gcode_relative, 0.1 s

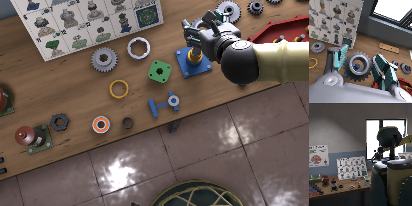R 683 -147 1019, 71 0 -71, 0 -100 0, 77. Base. Camera 377 84 1822, 19 -6 -98, -32 -95 0

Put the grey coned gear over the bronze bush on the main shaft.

G91 G1 X1.8 Y-0.8 Z-4.6 A0.0 B0.0 C0.0 S66.7
